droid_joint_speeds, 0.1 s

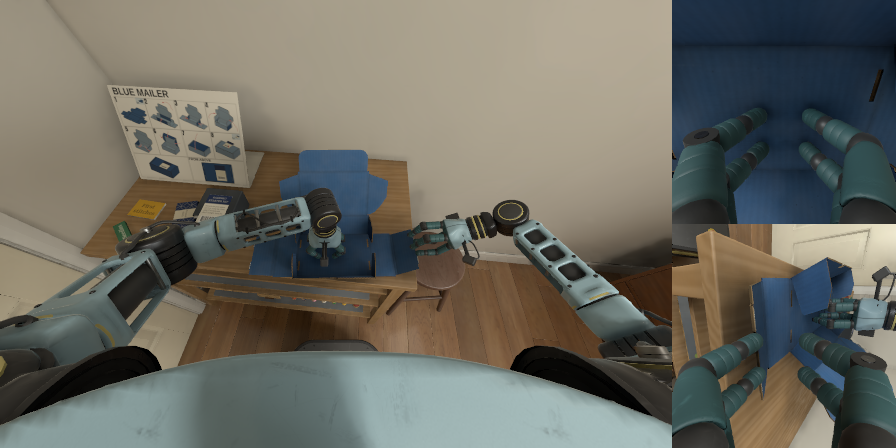R joints 5 53 -19 91 110 -74 -91, 404 -224 869, -1 83 -56, 0 56 83, 31, tips 18 -26 130, 19 21 129, -19 21 129, -19 -26 130. L joints 51 21 -79 95 51 -88 -19, 408 27 819, 4 0 -100, 0 100 0, 31, tips 19 24 131, 19 -23 131, -19 -22 131, -19 23 131. Torso joints 740. Base. Head 0 58. Camera 118 -3 1426, 53 0 -85, 0 -100 0

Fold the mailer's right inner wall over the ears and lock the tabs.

[0.02, 0.01, -0.02, 0.23, -0.05, 0.09, 0.23, 0.72, 0.000, -0.023, 0.003, 0.000, 0.029, 0.009, 0.000, 0.029, 0.009, 0.000, -0.030, 0.009, 0.00, -0.01, 0.00, -0.01, 0.00, 0.00, 0.00, 0.64, 0.002, -0.013, -0.004, 0.000, 0.000, 0.000, 0.000, 0.000, 0.000, 0.000, 0.000, 0.000, 0.000, 0.000, 0.000, 0.00, 0.00, 0.00]
